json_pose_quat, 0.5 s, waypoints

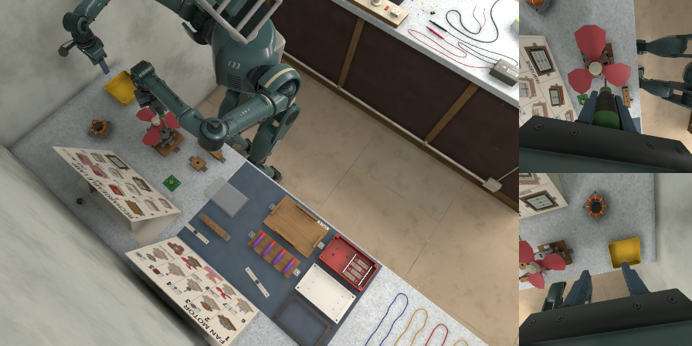R 472 -323 295, 1 0 -100, 18 -98 0, 56. L 401 -41 261, 0 1 -100, -97 25 0, 29. Base. Camera 599 780 1422, -25 -31 -92, -77 64 0
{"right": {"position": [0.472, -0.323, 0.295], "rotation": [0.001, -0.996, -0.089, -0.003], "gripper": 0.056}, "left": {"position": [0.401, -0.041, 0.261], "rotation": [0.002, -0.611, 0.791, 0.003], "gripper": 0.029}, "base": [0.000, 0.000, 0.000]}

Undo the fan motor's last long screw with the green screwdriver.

{"left": {"position": [0.386, -0.052, 0.261], "rotation": [-0.001, -0.074, 0.997, 0.003], "gripper": 0.001}}
